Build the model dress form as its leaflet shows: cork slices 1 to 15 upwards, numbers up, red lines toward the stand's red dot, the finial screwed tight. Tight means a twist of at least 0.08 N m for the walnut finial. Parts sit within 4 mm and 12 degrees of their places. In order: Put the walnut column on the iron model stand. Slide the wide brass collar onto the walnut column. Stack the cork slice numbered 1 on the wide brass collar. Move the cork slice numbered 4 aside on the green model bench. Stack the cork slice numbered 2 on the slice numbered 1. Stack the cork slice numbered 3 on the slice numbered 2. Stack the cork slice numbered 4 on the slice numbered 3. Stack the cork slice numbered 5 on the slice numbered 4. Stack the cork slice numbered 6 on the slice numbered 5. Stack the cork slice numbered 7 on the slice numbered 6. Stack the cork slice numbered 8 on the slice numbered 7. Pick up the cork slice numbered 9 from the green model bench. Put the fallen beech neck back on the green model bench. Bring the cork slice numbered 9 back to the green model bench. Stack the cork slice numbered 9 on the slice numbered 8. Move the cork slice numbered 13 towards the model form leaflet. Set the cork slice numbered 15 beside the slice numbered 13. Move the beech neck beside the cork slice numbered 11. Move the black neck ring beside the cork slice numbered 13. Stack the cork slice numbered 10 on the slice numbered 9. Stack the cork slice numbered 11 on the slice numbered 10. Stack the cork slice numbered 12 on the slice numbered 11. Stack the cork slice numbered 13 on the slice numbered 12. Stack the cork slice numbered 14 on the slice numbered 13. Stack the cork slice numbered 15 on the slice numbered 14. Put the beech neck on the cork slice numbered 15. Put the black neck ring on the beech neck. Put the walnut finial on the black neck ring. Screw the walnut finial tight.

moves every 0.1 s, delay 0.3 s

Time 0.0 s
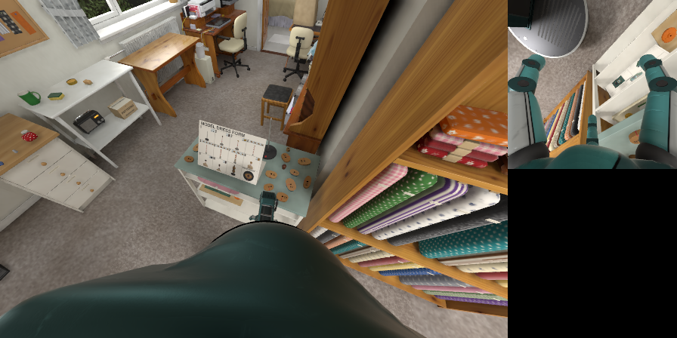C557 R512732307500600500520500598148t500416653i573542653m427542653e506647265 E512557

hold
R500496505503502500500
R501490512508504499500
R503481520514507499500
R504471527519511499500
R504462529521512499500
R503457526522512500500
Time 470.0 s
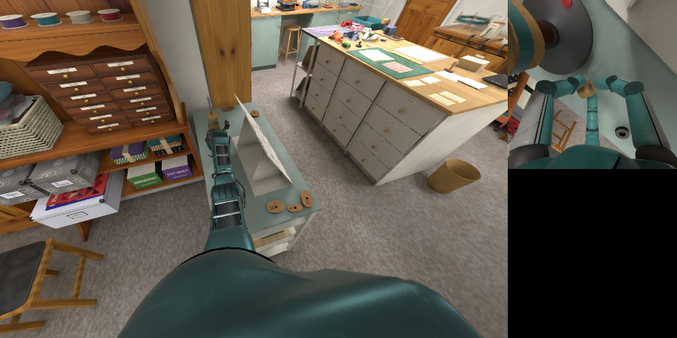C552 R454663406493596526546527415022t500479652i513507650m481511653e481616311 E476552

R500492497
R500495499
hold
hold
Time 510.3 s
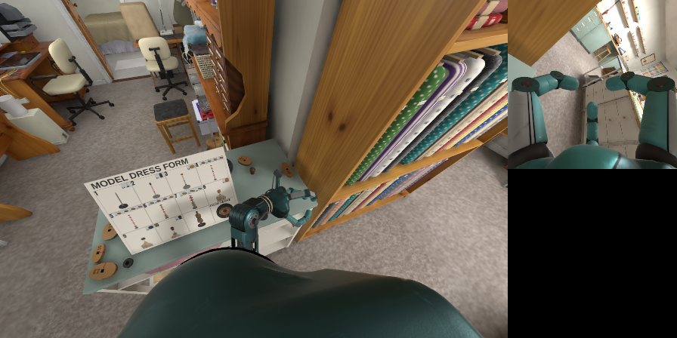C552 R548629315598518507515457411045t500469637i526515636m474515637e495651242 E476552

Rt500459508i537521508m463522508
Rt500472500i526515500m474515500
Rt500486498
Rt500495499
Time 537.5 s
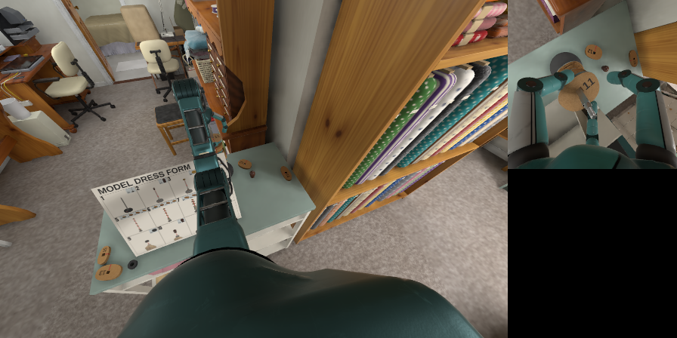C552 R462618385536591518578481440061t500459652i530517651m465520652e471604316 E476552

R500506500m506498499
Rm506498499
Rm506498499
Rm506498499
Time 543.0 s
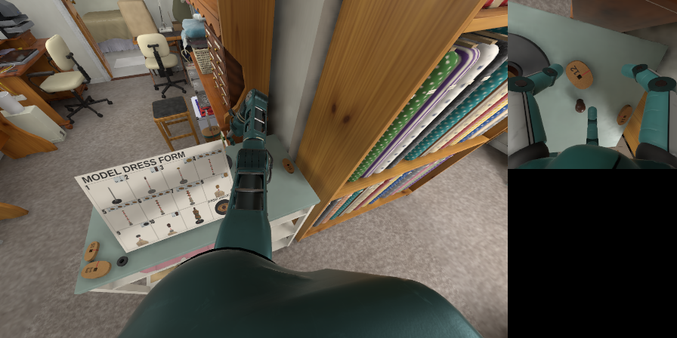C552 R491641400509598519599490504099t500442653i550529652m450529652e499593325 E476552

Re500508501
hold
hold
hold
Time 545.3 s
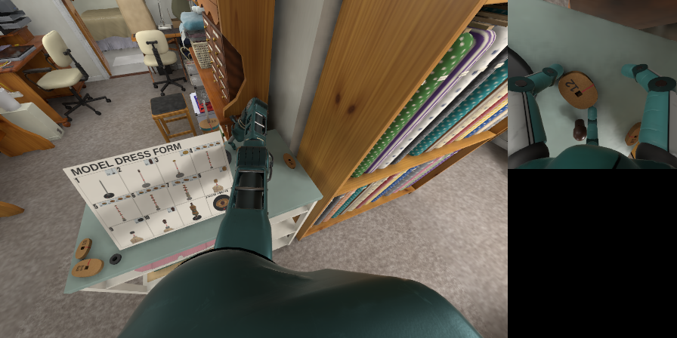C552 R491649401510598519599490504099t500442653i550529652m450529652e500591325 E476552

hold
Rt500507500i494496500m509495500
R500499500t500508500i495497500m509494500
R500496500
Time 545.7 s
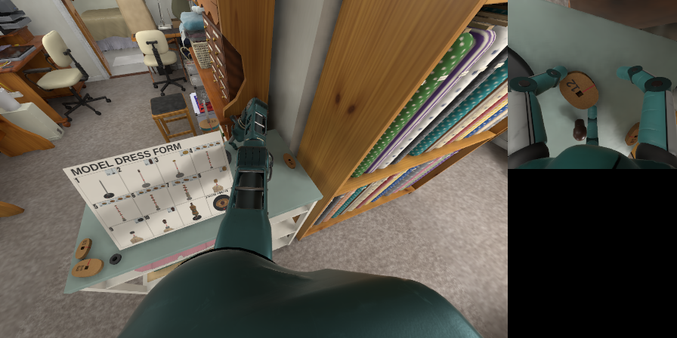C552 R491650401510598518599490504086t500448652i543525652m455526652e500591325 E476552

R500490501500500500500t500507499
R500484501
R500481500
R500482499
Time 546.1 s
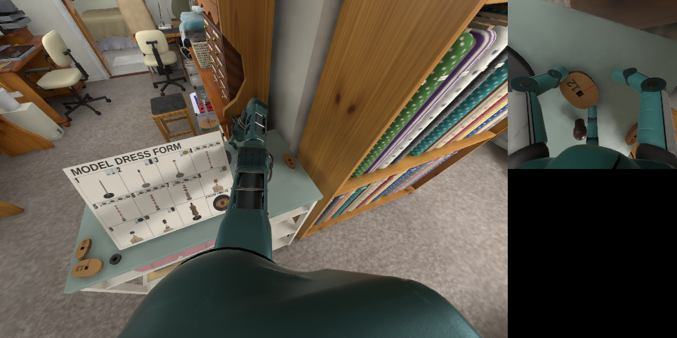C552 R491649401509598518599490504079t500450653i536521652m456526652e500591325 E476552

R500485500
R500489501
R500494500
R500497500
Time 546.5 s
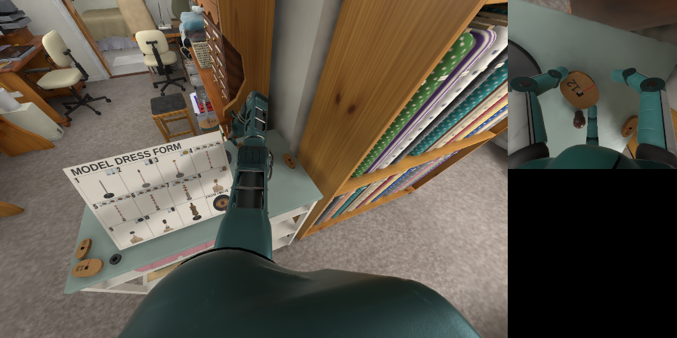C552 R491642401509598519599490504079t500450652i536521652m456526652e500590325 E476552

hold
hold
hold
R500499499
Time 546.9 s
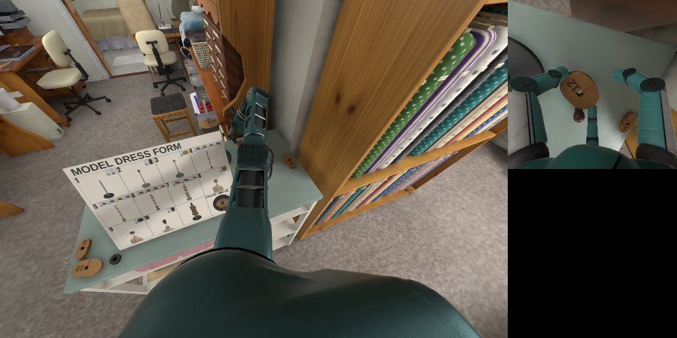C552 R491639401509598518599490504079t500450652i536521652m456526652e500589326 E476552

R500494499e500494500
R500487500e500486500
R500480500e500479501
R500477499e500478500
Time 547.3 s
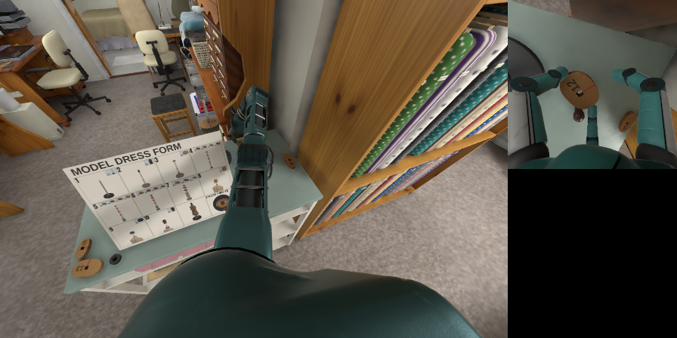C552 R491639401510598518599490504079t500450652i536521652m456526652e500589326 E476552

R500472500e500475501
R500473500e500475501
R500475500e500476501
R500478500e500478500
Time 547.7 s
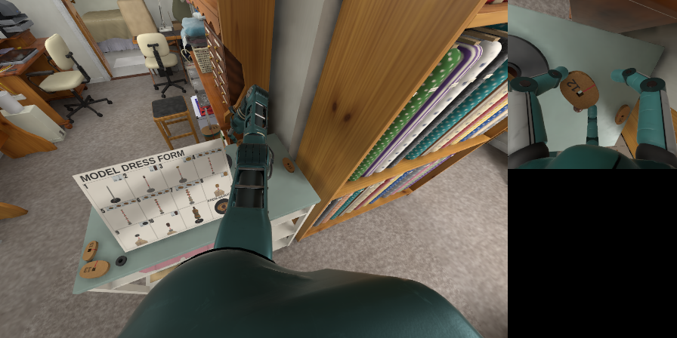C552 R491638401510598518599490504079t500450652i536521652m456526652e500590326 E476552

R500479500e500479500
R500479500e500479500
R500480500e500479500
R500480499e500479500
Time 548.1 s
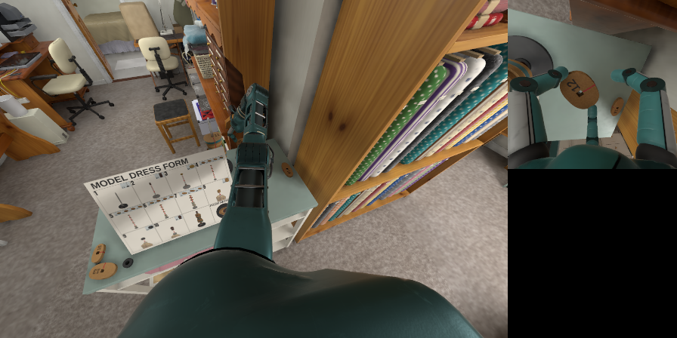C552 R491637401510598518599490504079t500450652i536521652m456526652e500589326 E476552

R500478499m509493499e500478500
R499478500e500477500
R499480500e500478500
R500484500e500479500
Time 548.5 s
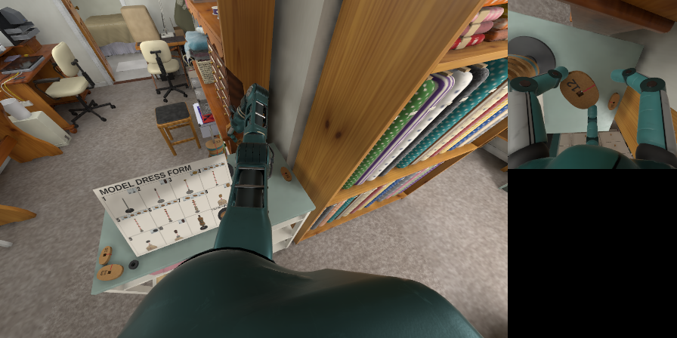C552 R491637401510598518599490504079t500450652i536521652m456526652e500589326 E476552

R500490500e500486500
R500496500
hold
Rm509493499
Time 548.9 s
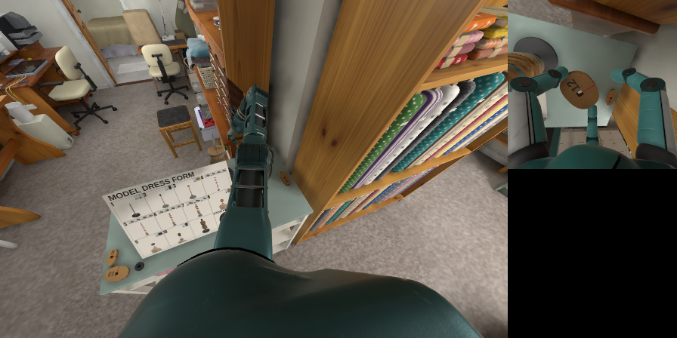C552 R491639401510598518599490504079t500450652i536521652m456526652e500590326 E476552

Rm509493499
Rm509493499
R497497501501498500500m509493499
R488492504503494501500m509493499
R475486507506488501500m509493499
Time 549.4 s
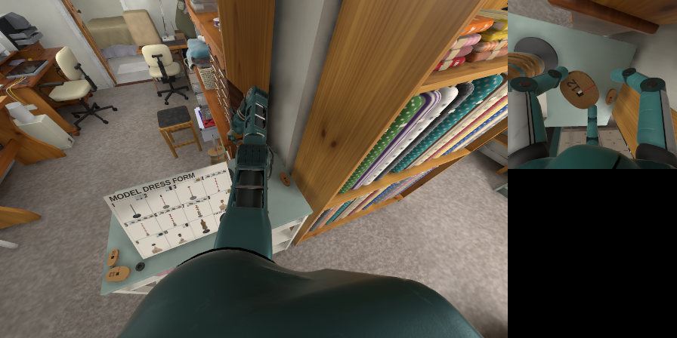C552 R491639401510598518599490504079t500450652i536521652m456526652e500589326 E476552

R461480510510482502500m509493499
R452474511512478502500m509493499
R448471509513477502500m509493499
R447471507513477503500m509493499
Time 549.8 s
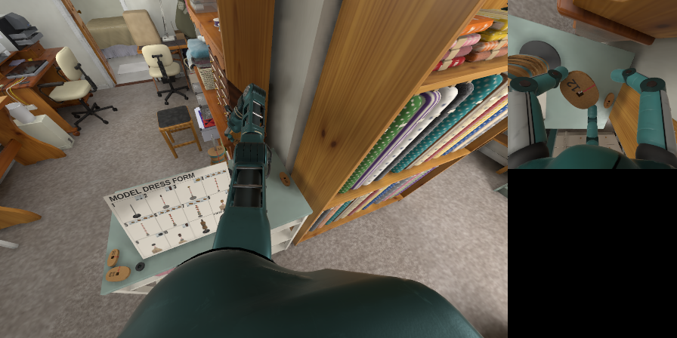C552 R486636403507597524599490513079t500450652i536521652m456526652e497588326 E476552

R448472504513478503500m509493499
R449470501513478504500m509493499
R449470499514478504500m509493499
R449470496514478503500m509493499
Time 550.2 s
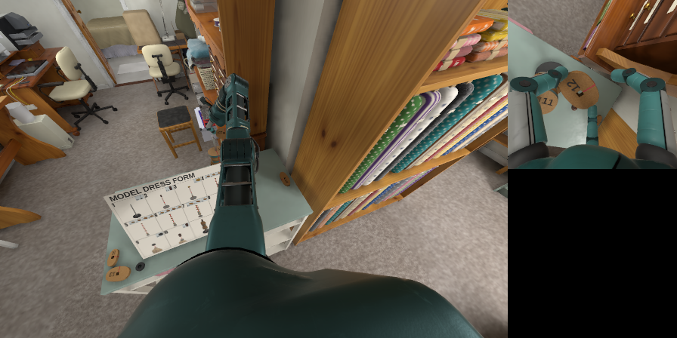C552 R464624408493591541590488542079t500450652i536521652m456526652e489584327 E476552

R449470493514478503500m509493499
R450468491514478504500m509493499
R451469488514478503500m509493499
R452469486515478503500m509493499
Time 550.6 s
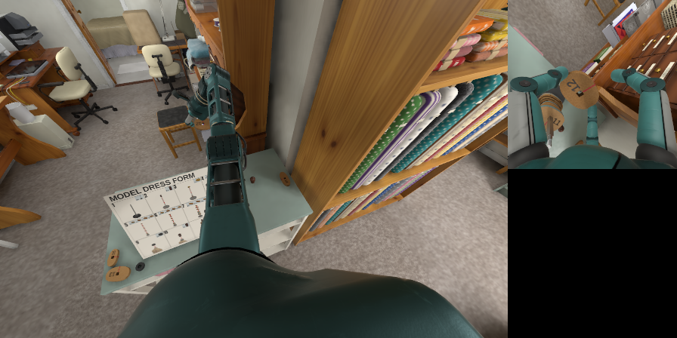C552 R442611408473580553573481566078t500450652i536521652m456526652e481582326 E476552

R452468484515478504500m509493499
R454469481516478504500m509493499
R455469478517477503500m509493499
R457469476517477503500m509493499
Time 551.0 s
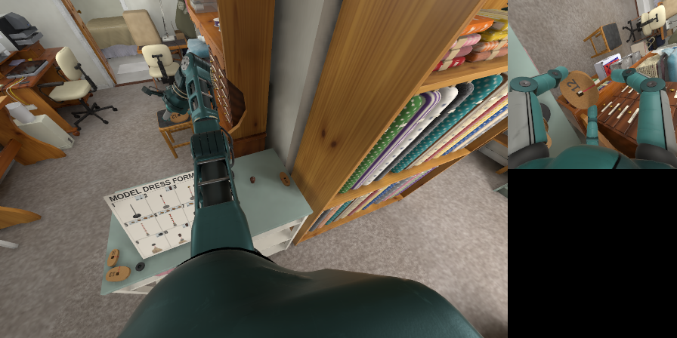C552 R419598403451566557549467581078t500450652i536521652m456526652e473578325 E476552

R458468474518477503500m509493499
R461470473520477503500m509493499
R465472472521477503500m509492499
R469476473521477502500m509492499
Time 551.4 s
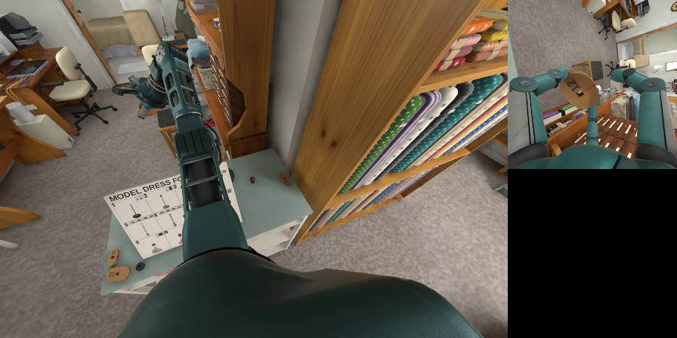C552 R399584394430550551523449583078t500450652i536521652m456526652e465574323 E476552

R473479474522478501500m508492499
R478483477523479499500m508493499
R485488481524480497500m508492499
R491494486524481496500m508492499
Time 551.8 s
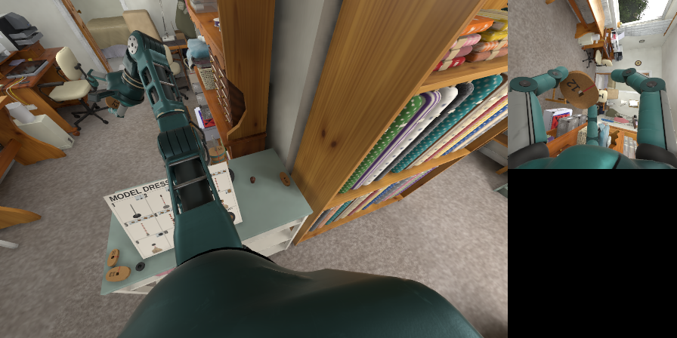C552 R383571382413533536500426567078t500450652i536521652m456526652e458571321 E476552

R498502493524482493500m508492499
R505509500525484490500m508492499
R514516508524486487500m508492499
R522523515523487484500m508492499
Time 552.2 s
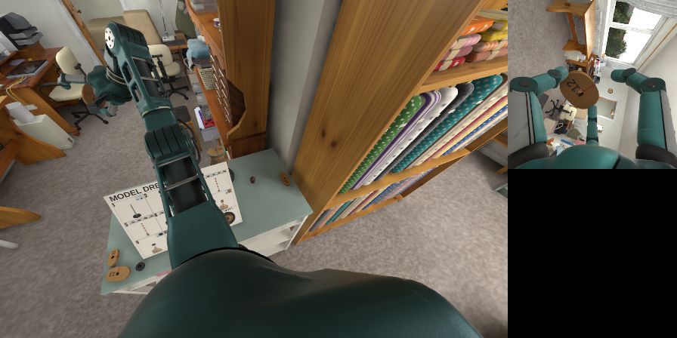C552 R376566373406527519481408534078t500450652i536521652m456526652e454569319 E476552

R531528520521489481500m508492499
R538531523519491479500m508492499
R542532524516492478500m508492499
R544531523513492478500m508492499
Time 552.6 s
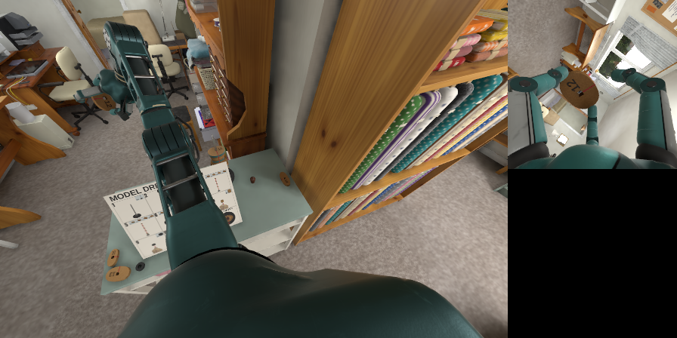C552 R381573375409539510460408494078t500450652i536521652m456526652e454567319 E476552

R546530521510492478500m508492499
R548528518508492477500m508492499
R550526515506492476500m508492499
R552525512504491476500m508492499
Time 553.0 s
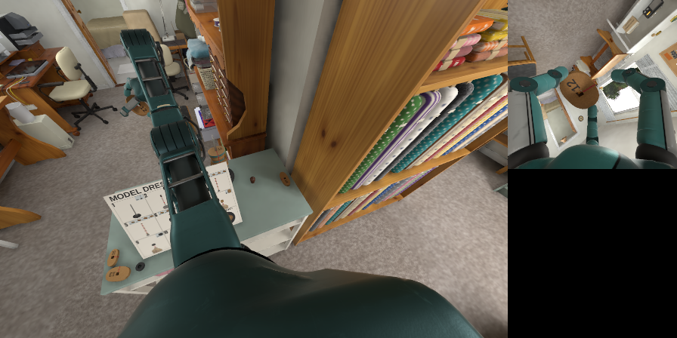C552 R399587385423563510437429467078t500450652i536521652m456526652e458568321 E476552

R553523508501490475500m508492499
R553521504499488474500m508492499
R550516500497485474500m508492499
R546513495494483475500m508492499
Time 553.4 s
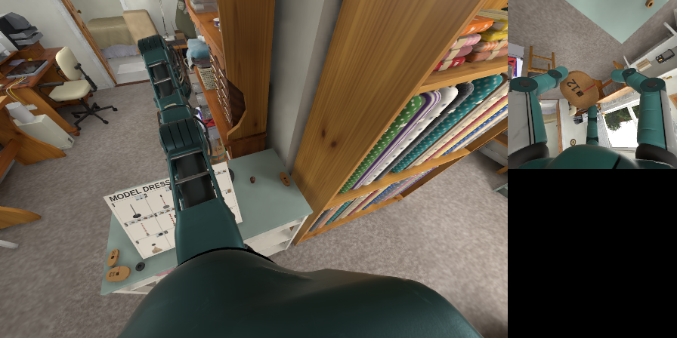C552 R425601392452587507422461451078t500450652i536521652m456526652e463567323 E476552

R537507490491481477500m508492499
R527503486490481480500m508492499
R514499486491483486500m508492499
R504499488493486491500m508492499
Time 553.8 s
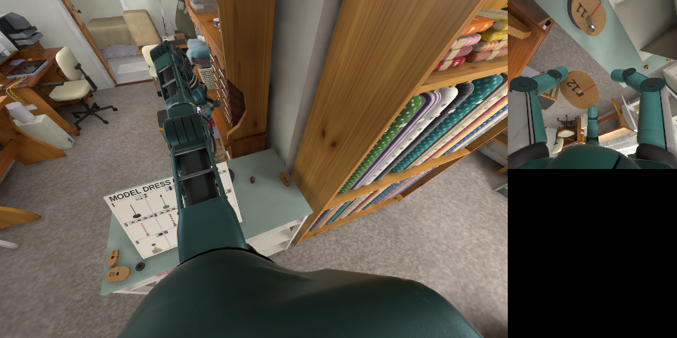C552 R444607392482598496424484437078t500450652i536521652m456526652e464565323 E476552

R500498491496491495500m508492499
R500499494498496498500m508492499
R500499498499499500500m508492499
Rm508492499
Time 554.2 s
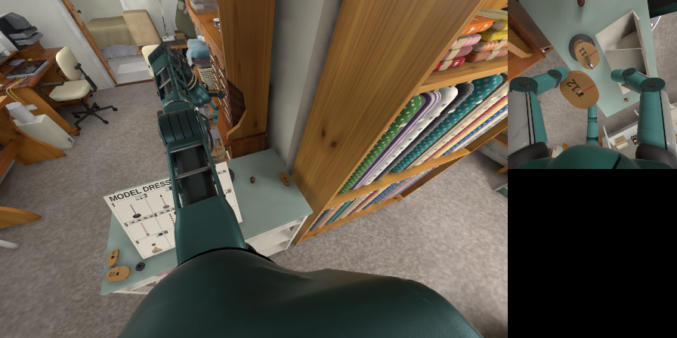C552 R452607386507598482439490421078t500450652i536521652m456526652e463563323 E476552

Rm508492499
Rm508492499
Rm508492499
Rm508492499
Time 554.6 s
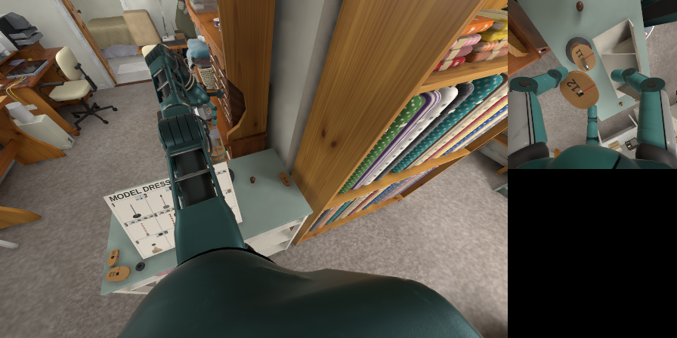C552 R452607384509598480442489419078t500450652i536521652m456526652e462565323 E476552

Rm508492499
Rm508492499
R502500499m508492499
R508501495m508492499
R513502492m508492499
R515503490m508492499
R514504490m508492499
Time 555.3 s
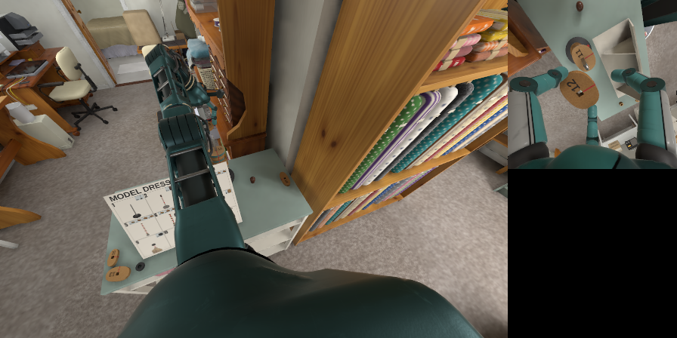C552 R453607384509598480442489419078t500450652i536521652m456526652e462566323 E476552

R511504492m508492499
R508502495m508492499
R504501498m508492499
R502501499m508492499
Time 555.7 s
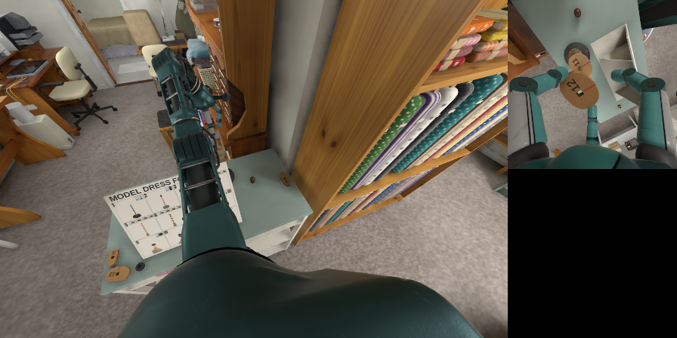C552 R458608381509598481442489419078t500450652i536521652m456526652e465579322 E476552

R501503499m508492499
R500506500m508492499
R500508500m508492499
R500509500m508492499
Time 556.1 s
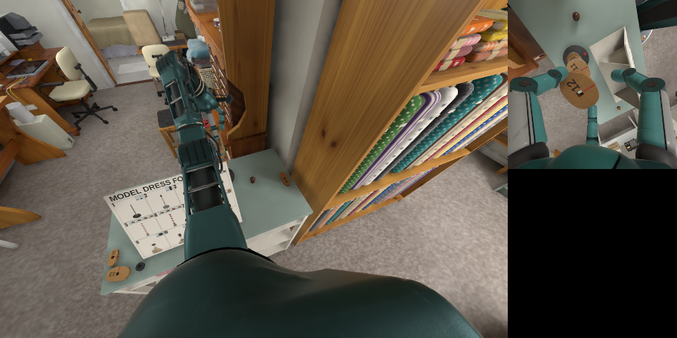C552 R461609379509598480442489419078t500450652i536521652m456526652e466582322 E476552

R500511500m508492499
R499512500m508492499
R499514500m508492499
R500518500m508492499
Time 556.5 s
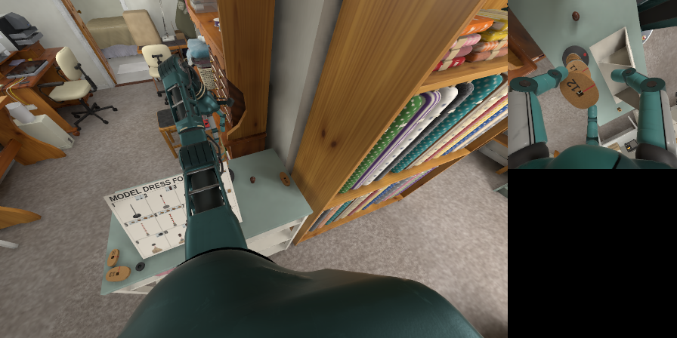C552 R461612379509598480442489419078t500450652i536521652m456526652e466585322 E476552

R500526500m508492499
R500530500m508492499
R500527500m508492499
R500521500m508492499
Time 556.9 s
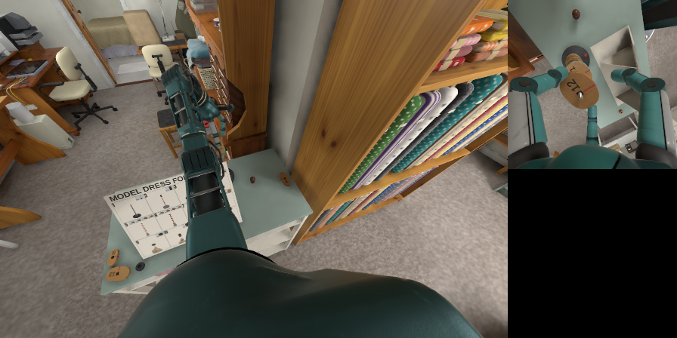C552 R461618379509598480442489419078t500450652i536521652m456526652e466589321 E476552

R500514500m508492499
R500510500m508492499
R500508500m508492499
R501506500m508492499
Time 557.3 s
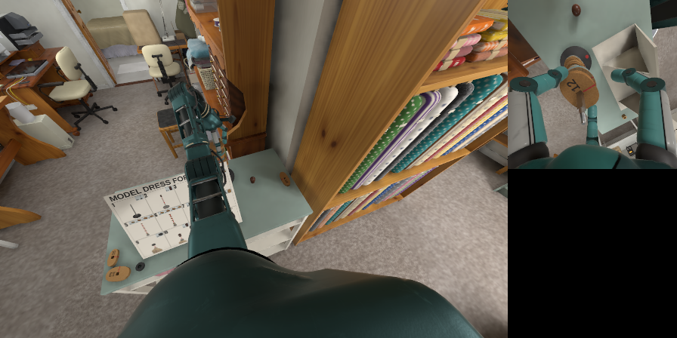C552 R461630379509598480442489419078t500450652i536521652m456526652e467595319 E476552

R500503500m508492499
Rm508492499
Rm508492499
Rm508492499
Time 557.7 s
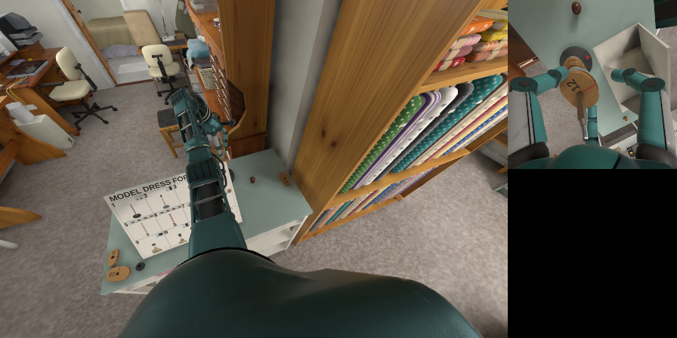C552 R461633379509598480442489419078t500450652i536521652m456526652e467597318 E476552

Rm508492499
Rm508492499
Rt500504500m505495499
Rt500501500m501499500
Rt500499500i501500500m499500500
Rt500499500i502501500m499501500
Rt500498500i503501500m499501500
Rt500498500i503502500m498501500
Rt500494500i508505500m495503500
Rt500496500i510506501
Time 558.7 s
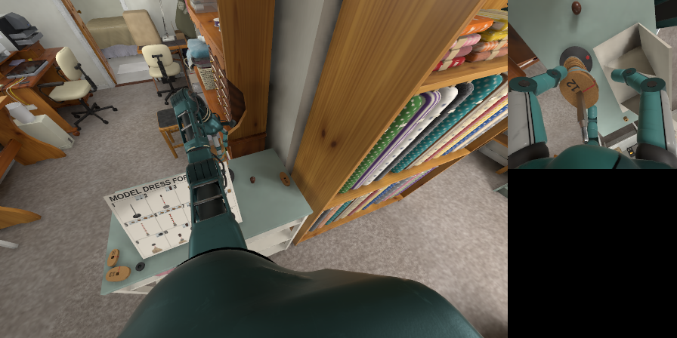C552 R461634379509598480442489419082t500448653i537521652m454527652e467597318 E476552

Rt500499500m498501500
Rm501499500
Ri502501500
hold
